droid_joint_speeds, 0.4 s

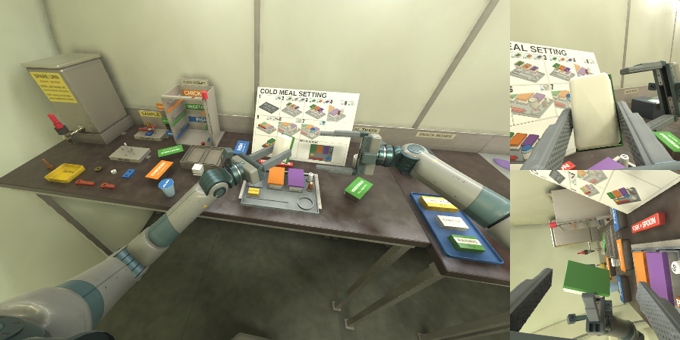R joints 62 46 -64 82 -30 51 24, 704 -128 155, 15 98 -12, -30 -7 -95, 112. L joints 28 26 -34 116 -142 27 15, 680 12 157, 69 -72 7, -71 -67 21, 59. Torso joints 692. Base. Camera 139 12 544, 73 12 -67, 17 -99 0

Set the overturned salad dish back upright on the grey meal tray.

[-0.06, -0.16, 0.02, 0.05, 0.05, -0.14, 0.01, 0.13, -0.07, -0.04, 0.01, -0.02, 0.01, -0.19, -0.05, 0.59, 0.000, 0.000, 0.000, 0.000]
